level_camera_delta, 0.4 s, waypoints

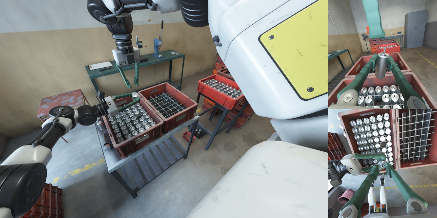R -161 280 502, 0 100 0, 82 0 57, 22. L -157 363 503, 82 0 58, 55 30 -78, 27. Camera 650, 0 67 74, 100 0 0

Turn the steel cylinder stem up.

R500499500 L500499500471500481486
